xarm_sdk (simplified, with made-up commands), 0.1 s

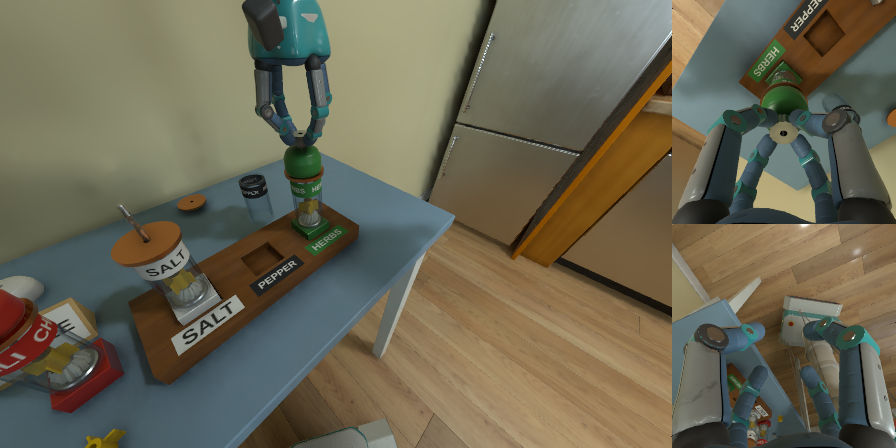R 296 -414 1124, -1 0 -100, -80 59 1, 49, tips 0 -31 123, 32 0 123, 0 31 123, -32 0 123. L 457 -38 1023, 0 0 -100, -51 86 0, 21, tips 0 16 123, 17 0 123, 0 -18 123, -18 0 123. Base. Head -13 42. Camera 158 -19 1129, 73 -16 -67, -22 -98 0
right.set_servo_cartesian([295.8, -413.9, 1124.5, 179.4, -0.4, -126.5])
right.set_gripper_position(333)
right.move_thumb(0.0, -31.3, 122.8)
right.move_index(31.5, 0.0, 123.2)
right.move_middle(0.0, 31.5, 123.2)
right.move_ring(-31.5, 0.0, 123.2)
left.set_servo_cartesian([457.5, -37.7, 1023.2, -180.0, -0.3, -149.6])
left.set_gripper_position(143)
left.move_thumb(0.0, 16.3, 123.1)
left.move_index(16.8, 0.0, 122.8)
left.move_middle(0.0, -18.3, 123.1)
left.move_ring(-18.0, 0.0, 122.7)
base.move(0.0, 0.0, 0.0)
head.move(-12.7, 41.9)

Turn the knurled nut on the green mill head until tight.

right.set_servo_cartesian([296.0, -413.8, 1124.5, 179.4, -0.4, -126.5])
right.set_gripper_position(335)
right.move_thumb(0.0, -31.4, 122.9)
right.move_index(31.8, 0.0, 123.3)
right.move_middle(0.0, 31.8, 123.3)
right.move_ring(-31.8, 0.0, 123.3)
left.set_servo_cartesian([457.3, -37.5, 1022.9, -180.0, -0.3, -147.6])
left.set_gripper_position(174)
left.move_thumb(0.0, 19.3, 123.1)
left.move_index(19.8, 0.0, 122.8)
left.move_middle(0.0, -21.3, 123.1)
left.move_ring(-21.0, 0.0, 122.7)
head.move(-12.7, 41.8)
